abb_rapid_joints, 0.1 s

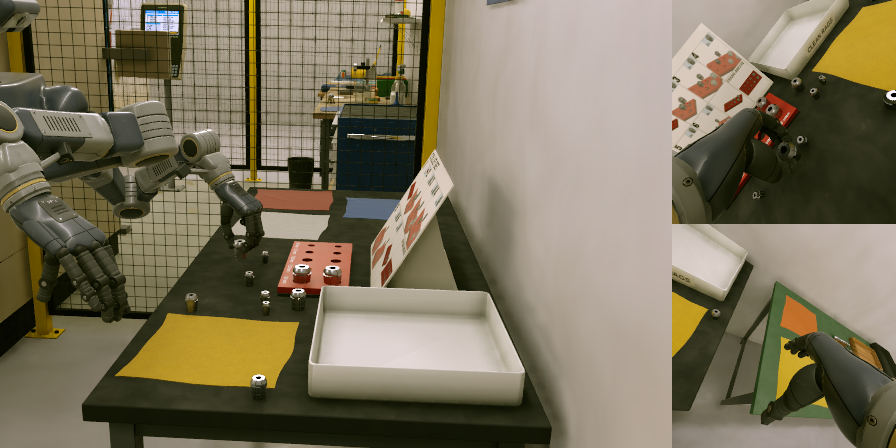R joints -19 106 69 121 -77 -98 -85, 360 -393 213, 0 0 -100, 96 -28 0, 96, tips 15 -12 123, 21 106 124, 4 106 125, -13 107 122, -28 104 102. L joints 75 57 -70 117 62 -84 6, 438 258 88, -1 0 -100, -92 39 0, 23, tips 15 -26 124, 24 -65 126, 6 -64 125, -10 -43 56, -22 -42 51. Torso joints 537. Base. Camera 721 -1202 554, -5 96 -27, 100 6 2
T_ROB_R: MoveAbsJ [-19.2,105.5,68.7,121.5,-76.9,-97.7,-85.1], vmax, fine, tool0;
T_ROB_R: g_MoveTo 96.0;
T_ROB_R: Set_thumb [15.0,-12.0,123.1];
T_ROB_R: Set_index [21.1,105.6,124.2];
T_ROB_R: Set_middle [3.9,106.3,125.3];
T_ROB_R: Set_ring [-12.5,106.7,121.6];
T_ROB_R: Set_little [-28.1,104.4,102.2];
T_ROB_L: MoveAbsJ [75.4,56.8,-69.8,117.3,62.0,-83.8,5.5], vmax, fine, tool0;
T_ROB_L: g_MoveTo 23.1;
T_ROB_L: Set_thumb [15.5,-26.4,124.3];
T_ROB_L: Set_index [24.0,-65.3,125.8];
T_ROB_L: Set_middle [5.6,-63.7,125.1];
T_ROB_L: Set_ring [-9.7,-42.6,56.0];
T_ROB_L: Set_little [-21.9,-41.6,51.0];
Set_torso [536.6];
Set_base [0.0,0.0,0.0];

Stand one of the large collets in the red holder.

T_ROB_R: MoveAbsJ [-19.1,105.6,68.7,121.5,-76.9,-97.7,-85.2], vmax, fine, tool0;
T_ROB_L: MoveAbsJ [70.7,58.8,-67.7,109.7,62.6,-81.9,2.7], vmax, fine, tool0;
T_ROB_L: g_MoveTo 8.1;
T_ROB_L: Set_thumb [17.5,-47.4,118.2];
T_ROB_L: Set_index [22.3,-53.6,122.6];
T_ROB_L: Set_middle [5.4,-54.2,121.1];
T_ROB_L: Set_ring [-9.7,-42.9,55.9];
T_ROB_L: Set_little [-21.5,-41.6,50.9];
Set_base [-0.2,0.0,0.0];
